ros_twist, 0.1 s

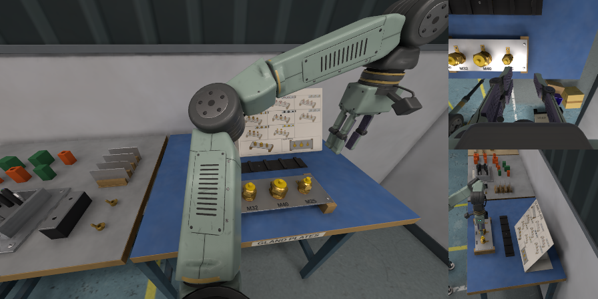R 531 -368 1104, 0 0 -100, 0 -100 0, 40. Base. Camera 243 -11 1323, 81 -11 -58, -13 -99 0

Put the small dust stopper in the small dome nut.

finished: true
